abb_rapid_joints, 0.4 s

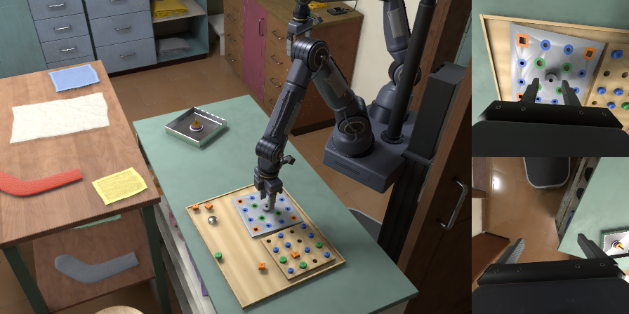R joints -33 32 5 75 -19 86 41, 445 -1 309, 0 0 -100, 0 100 0, 110. L joints 42 19 -44 109 17 38 -25, 130 572 58, 0 0 -100, -93 36 0, 46. Torso joints 563. Base. Camera -536 1451 1157, 52 -57 -64, -74 -67 -1
T_ROB_R: MoveAbsJ [-33.0,32.1,5.3,75.3,-18.6,85.7,41.3], vmax, fine, tool0;
T_ROB_R: g_MoveTo 110.0;
T_ROB_L: MoveAbsJ [42.2,19.1,-43.7,109.0,17.0,38.0,-24.8], vmax, fine, tool0;
T_ROB_L: g_MoveTo 45.9;
Set_torso [562.6];
Set_base [0.0,0.0,0.0];

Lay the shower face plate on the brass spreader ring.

T_ROB_R: MoveAbsJ [-33.0,32.1,5.3,75.2,-18.6,85.8,41.3], vmax, fine, tool0;
T_ROB_L: MoveAbsJ [45.1,22.6,-41.4,109.0,20.8,35.2,-28.0], vmax, fine, tool0;
